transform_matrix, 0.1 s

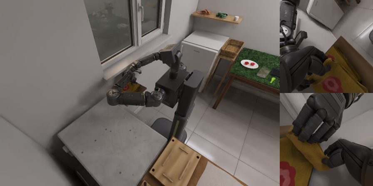R 534 52 934, 35 36 -86, -1 92 38, 4, tips 12 33 103, 18 49 105, 3 49 105, -11 44 103, -23 45 92. L 437 55 925, 29 15 -95, -12 99 12, 5, tips 13 -33 102, 18 -50 105, 3 -51 104, -11 -48 103, -23 -48 92. Base. Camera -248 799 1843, 43 -54 -72, -80 -60 -3
right matrix: -0.936 -0.008 0.351 0.534 0.128 0.924 0.362 0.052 -0.327 0.384 -0.864 0.934; gripper: 0.004; thumb: 0.012 0.033 0.103; index: 0.018 0.049 0.105; middle: 0.003 0.049 0.105; ring: -0.011 0.044 0.103; little: -0.023 0.045 0.092
left matrix: -0.951 -0.118 0.287 0.437 -0.076 0.985 0.152 0.055 -0.300 0.123 -0.946 0.925; gripper: 0.005; thumb: 0.013 -0.033 0.102; index: 0.018 -0.050 0.105; middle: 0.003 -0.051 0.104; ring: -0.011 -0.048 0.103; little: -0.023 -0.048 0.092
base: 0.000 0.000 0.000

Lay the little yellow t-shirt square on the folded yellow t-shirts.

right matrix: -0.938 -0.006 0.346 0.534 0.134 0.915 0.381 0.046 -0.319 0.404 -0.857 0.930; gripper: 0.000; thumb: 0.014 0.045 0.099; index: 0.018 0.041 0.102; middle: 0.003 0.045 0.104; ring: -0.010 0.043 0.102; little: -0.023 0.046 0.092
left matrix: -0.952 -0.115 0.284 0.437 -0.070 0.984 0.162 0.050 -0.298 0.135 -0.945 0.921; gripper: 0.000; thumb: 0.014 -0.040 0.100; index: 0.018 -0.044 0.103; middle: 0.003 -0.049 0.103; ring: -0.011 -0.047 0.102; little: -0.023 -0.049 0.092
